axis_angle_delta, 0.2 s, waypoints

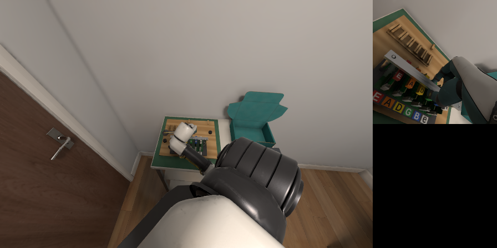R 327 -394 114, -13 -10 -99, 62 -78 0, 5, tips 15 32 124, 16 59 125, 7 45 63, -10 43 56, -22 42 51. Base. Head -47 49. Camera 42 -61 753, 44 -48 -76, -74 -68 0

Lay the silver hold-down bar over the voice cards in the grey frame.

position: 0.0 0.0 -0.5; gripper: 0.0; thumb: 0.2 1.9 -0.7; index: 0.3 -1.9 -0.8; middle: 0.0 0.0 0.1; ring: 0.0 0.0 0.0; little: 0.1 -0.1 0.0
base: 0.0 0.0 0.0
